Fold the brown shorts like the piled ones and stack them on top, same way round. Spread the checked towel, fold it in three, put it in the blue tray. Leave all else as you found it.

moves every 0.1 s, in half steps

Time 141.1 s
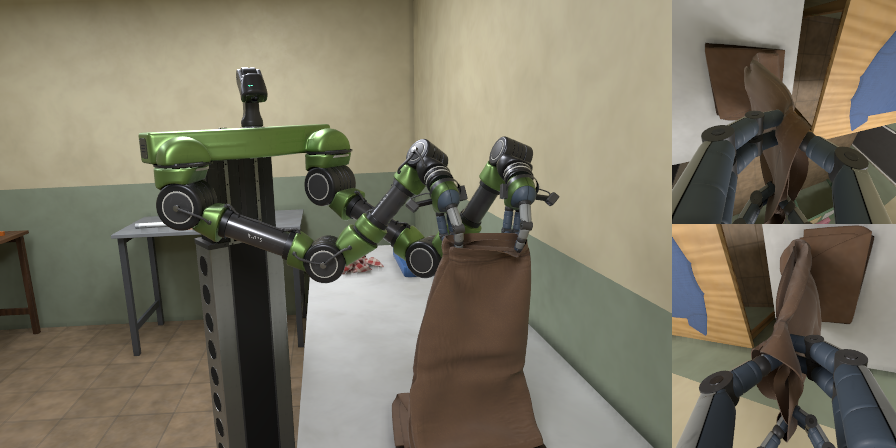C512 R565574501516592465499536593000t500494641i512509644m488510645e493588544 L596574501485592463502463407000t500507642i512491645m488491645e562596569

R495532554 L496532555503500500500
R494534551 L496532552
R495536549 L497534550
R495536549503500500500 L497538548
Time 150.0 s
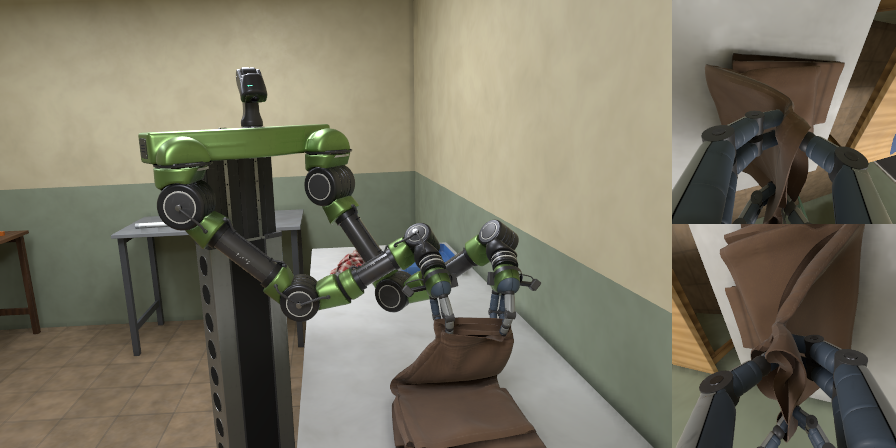C512 R564629514516594469498532595000t500494641i512509644m488510645e475616553 L595629515486594468502468405000t500507642i512491645m488491645e542628590

R497534448503498500500 L499534452501496498500
R499536449503496500500 L499536452502496497500
R499536449 L499536452
R497538450503498502500 L498536453502498497500
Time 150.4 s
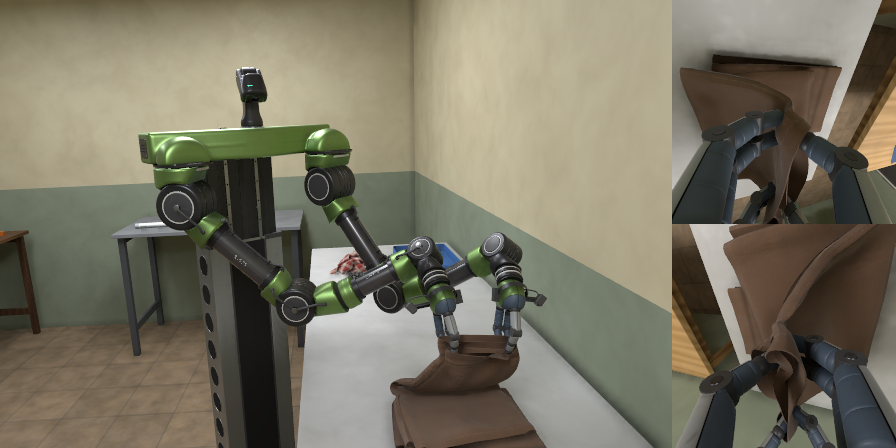C512 R564635506516594470496530595000t500494641i512509644m488510645e474617548 L596635508487594469504470405000t500507642i512491645m488491645e541628587

R497538450503498502500 L498536453503496500500
R497538450504498501500 L498538453504496498500
R497536450 L498538453
R496536449503498500500 L498538453504498498500
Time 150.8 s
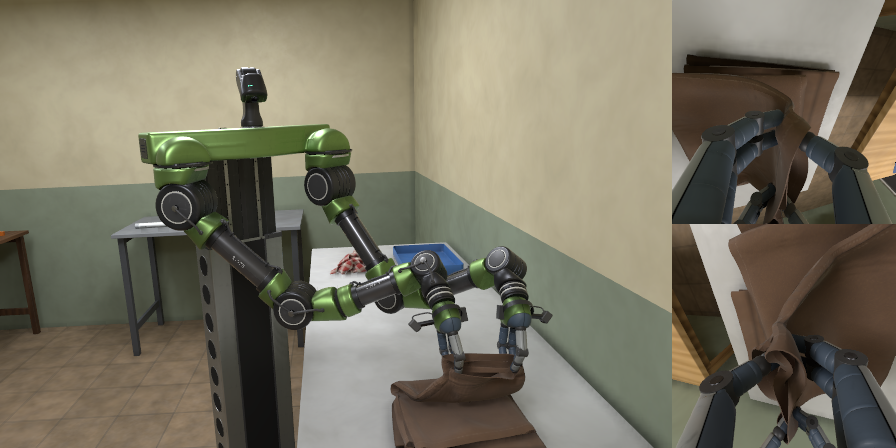C512 R564643496515595473495528596000t500494641i512509644m488510645e473617544 L596643498488595471505472404000t500507642i512492645m488491645e540626583

R497538450504498501500 L498538453504498498500
R496538452 L498538453504498498500
R498538453504500501500 L497538455504498498500
R497536458504500501500 L499536459504498498500
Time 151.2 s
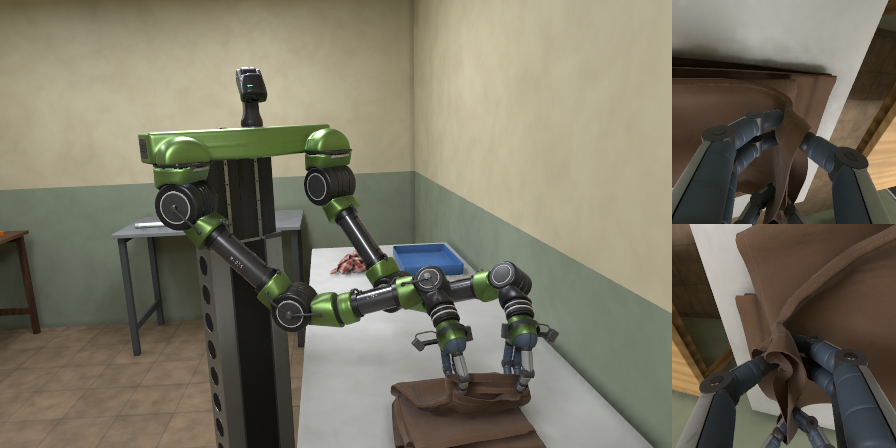C512 R564650488514596476494525597000t500494641i512509644m488510645e472617540 L596650490489596474506475403000t500507642i512492645m488491645e540624579

R497534460 L499532462
R497532465503498500500 L498532466504498498500
R497532468503498500500 L499532469
R497532468503498500500 L497532470503498500500
